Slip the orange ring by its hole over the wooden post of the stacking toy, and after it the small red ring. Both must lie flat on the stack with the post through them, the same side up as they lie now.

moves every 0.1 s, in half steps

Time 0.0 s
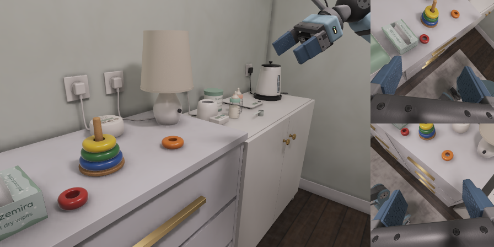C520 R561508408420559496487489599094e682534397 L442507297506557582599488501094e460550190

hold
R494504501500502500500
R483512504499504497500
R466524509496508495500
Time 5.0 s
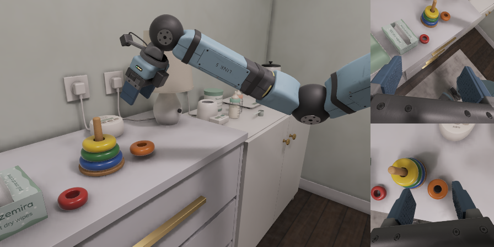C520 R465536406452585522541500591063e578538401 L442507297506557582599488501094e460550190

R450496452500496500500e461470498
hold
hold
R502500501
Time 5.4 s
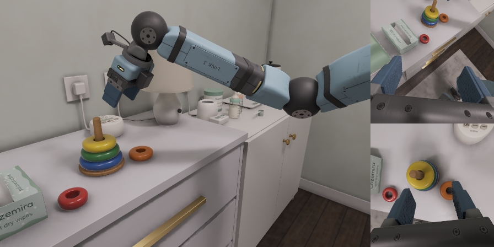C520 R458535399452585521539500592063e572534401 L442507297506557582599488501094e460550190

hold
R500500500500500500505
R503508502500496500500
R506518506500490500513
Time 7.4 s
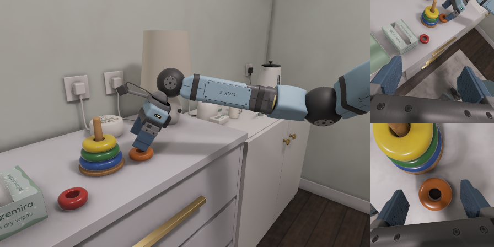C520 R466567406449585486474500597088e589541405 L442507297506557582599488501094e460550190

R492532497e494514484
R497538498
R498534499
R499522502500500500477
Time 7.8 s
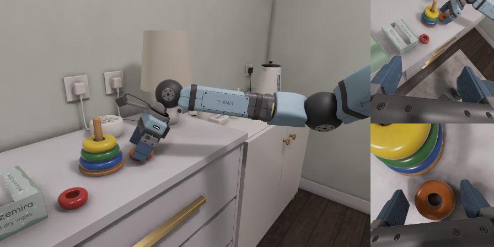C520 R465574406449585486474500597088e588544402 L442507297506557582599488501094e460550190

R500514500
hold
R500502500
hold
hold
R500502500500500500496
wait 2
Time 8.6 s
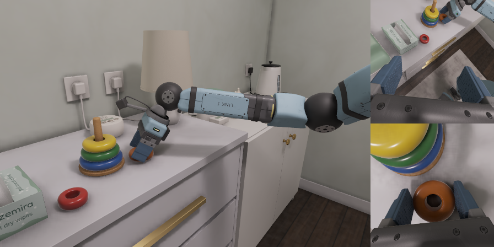C520 R465576406449585486474500597068e588544402 L442507297506557582599488501094e460550190

R500488500
R500470500
R499440502500508500500
R497416501500516500500
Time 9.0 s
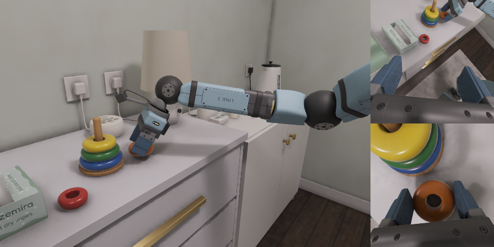C520 R465569406448585487477500597068e588542404 L441507297506557582599488501094e460550190

R493404496500526500500
R488404492500534500500e478480505
R483408486500536500500
R476416478500536500500
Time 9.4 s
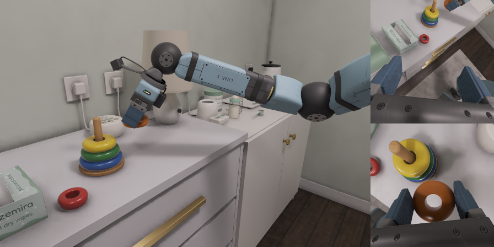C520 R463548404447585500500500600068e584537405 L442507297506557582599488501094e460550190

R464428467500532500500
R456446458500528500500
R463470462500520500500
R476490475502510501500
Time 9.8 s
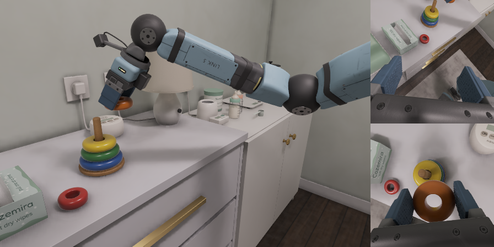C520 R455536397448585511521500598068e572532402 L441507297506557582599488501094e460550190

R489500488
R497500498500500500500
hold
hold
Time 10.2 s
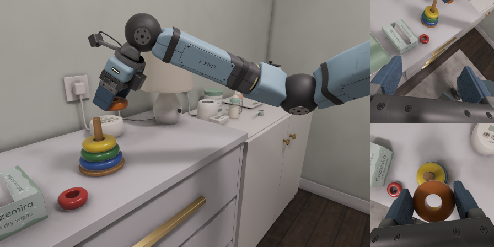C520 R453536395448585512523500597068e570532401 L442507297506557582599488501094e460550190

R488500500
R474500500
R455506500
R444516498
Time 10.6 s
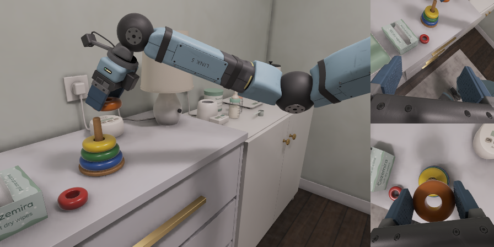C520 R448536395448585512522500597068e566530399 L442507297506557582599488501094e460550190

R458526499
R481532500
R496538500e501520487
R500544500
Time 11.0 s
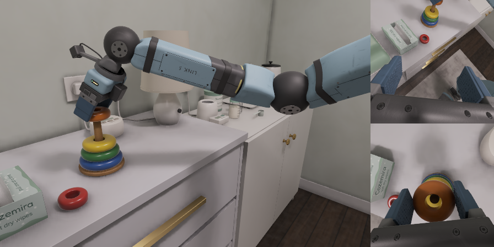C520 R442543395448585512522500597068e562531395 L442507297506557582599488501094e460550190

R500554500
R500558500
R500544500
R502528501
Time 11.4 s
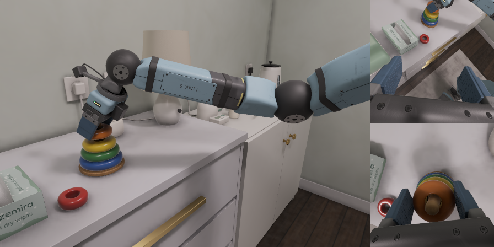C520 R442555395448585512522500597068e564535393 L442507297506557582599488501094e460550190

R500512500
R500504500
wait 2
R500500500500500500520
hold
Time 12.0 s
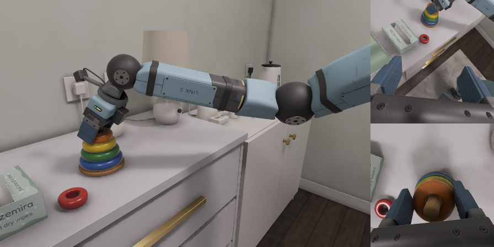C520 R442556395448585512523500597068e564536393 L442507297506557582599488501094e460550190

hold
hold
hold
hold
R506496499
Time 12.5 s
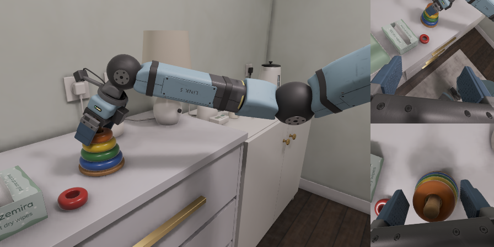C520 R442556395448585512523500597088e564536393 L442507297506557582599488501094e460550190

R513488499
R525474495
R540456490
R543446478500498500500
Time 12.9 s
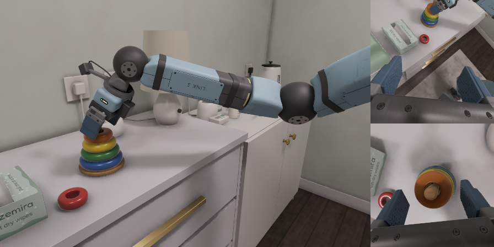C520 R447550394448585512523500597088e568536396 L441507297506557582599488501094e460550190

R535446463500494500500
R516450446500484500500
R493454429498474499500e476490489
R475464420498468499500e464488479
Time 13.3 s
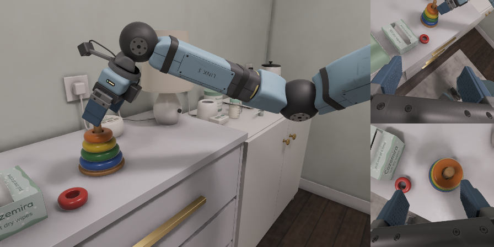C520 R451539382447584506511500599088e568535397 L442507297506557582599488501094e460550190

R469478423500466500500e462486478
R469494430500466500496e465488477
R470512436500466500500e471496474
R472530444500466500493
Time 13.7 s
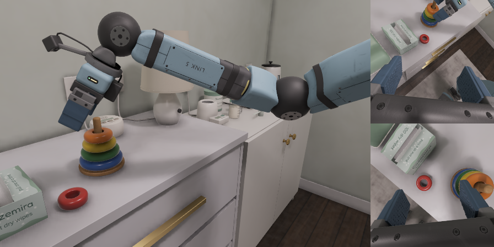C520 R444538366447585492485500599084e560533392 L442507297506557582599488501094e460550190

R478548453499466502500
R485564464499466502496
R492574476500468500500
R495578482500470500500
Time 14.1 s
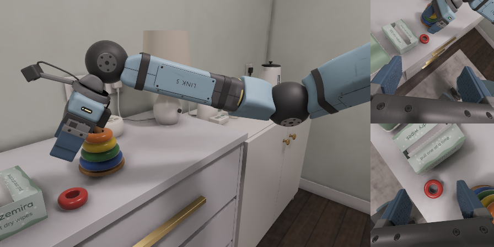C520 R440551358451585479460500592077e558535387 L442507297506557582599488501094e460550190

R497578486500472500500
R500564493500480500500
R501544498500488500500
R500524500
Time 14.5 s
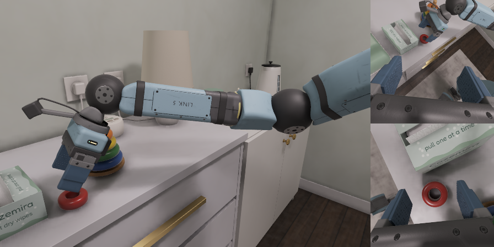C520 R440565356455585471446500584077e559538385 L442507297506557582599488501094e460550190

R500508500499498502500
hold
hold
hold
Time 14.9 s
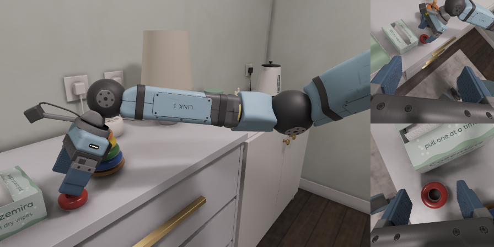C520 R440566356455584470445500583077e559539384 L442507297506557582599488501094e460550190

R497508498e498506492
R496520495e497510486
R498530496
R499536497
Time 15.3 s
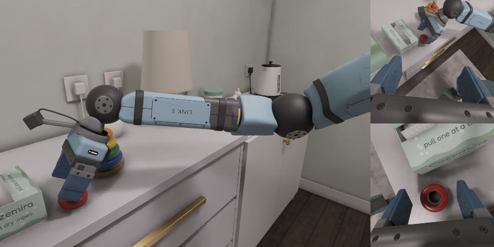C520 R439570355455584470445500583077e559541383 L442507297506557582599488501094e460550190

R499532497
R498522499500500500476
R500512500
R500506500
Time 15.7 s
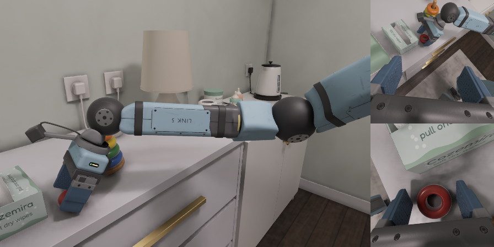C520 R439575355455584470445500583065e559542381 L442507297506557582599488501094e460550190

hold
hold
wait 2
R502488501
R504472505
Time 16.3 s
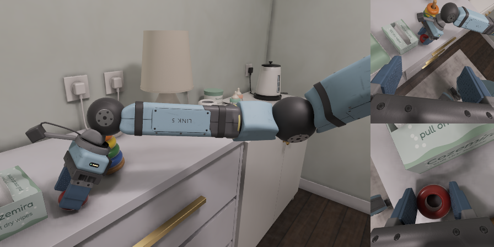C520 R440575355455584470445500583055e560542381 L442507297506557582599488501094e460550190

R511446509500504500500
R515424514500510500500
R518410524500520500500e511484531
R519406534500530500500e512484529
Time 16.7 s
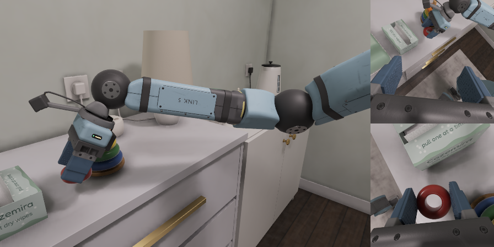C520 R443559358453584474452500588055e561539387 L442507297506557582599488501094e460550190

R520414546500534500500e513482532
R522424555500534500500e513480532
R522436569501536498500e516482531
R520448580500536500500
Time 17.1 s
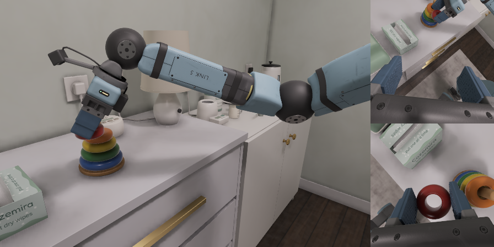C520 R447542371448584488477500597055e565535394 L442507297506557582599488501094e460550190

R520464584500530500500
R519480581500524500500
R513490561500516500500
R507496538500508500500
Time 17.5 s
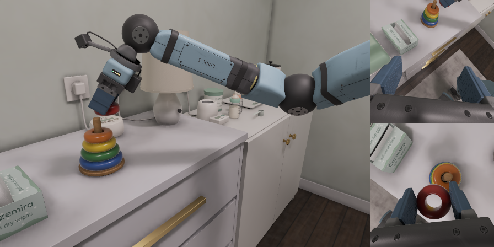C520 R451536388446584498496500600055e569532400 L442507297506557582599488501094e460550190

R502498516
hold
hold
R492502505
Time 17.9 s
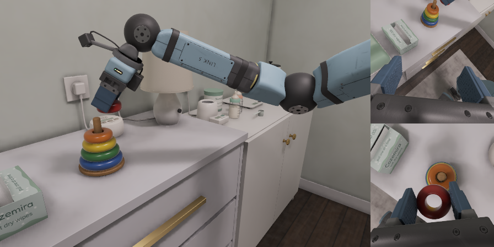C520 R452536390446584498497500600055e570532401 L442507297506557582599488501094e460550190

R480502509
R464504515
R455510519
R463518517
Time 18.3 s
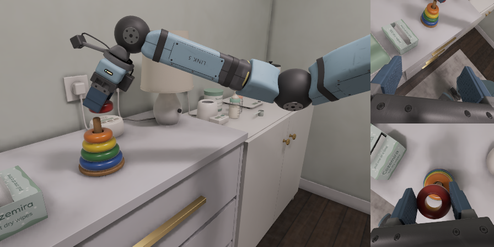C520 R445537393446584498497500600055e565529399 L442507297506557582599488501094e460550190

R479524510
R490528505
R497530501
R500536500
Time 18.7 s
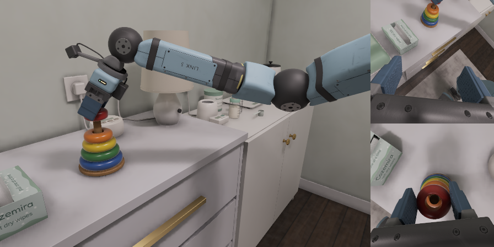C520 R441543394446584498497500600055e563529397 L442507297506557582599488501094e460550190

R502540501
R502532501e504518491
R500522500
hold
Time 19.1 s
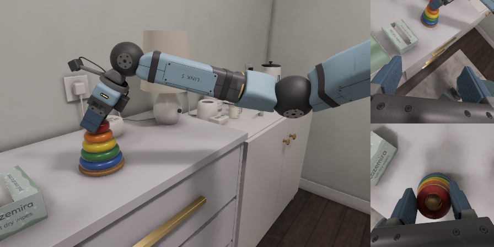C520 R442550394446584498497500600055e564533396 L442507297506557582599488501094e460550190

R500502500
hold
hold
R500500500500500500520
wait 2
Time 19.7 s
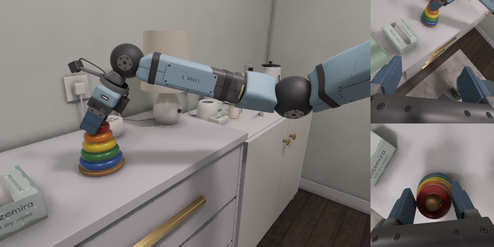C520 R442551394446584498497500600071e564533396 L442507297506557582599488501094e460550190

hold
R503494499
R510484499
R522466502
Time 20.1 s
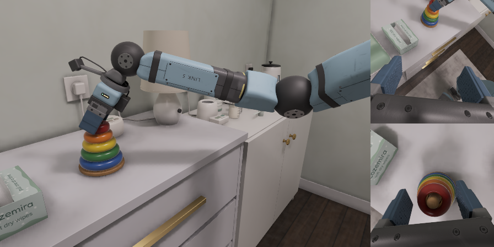C520 R443549394446584498497500600075e565533396 L441507297506557582599488501094e460550190

R539444506500502500500
R555432514501504498500
R565432525500508496500
R569438537499512494500
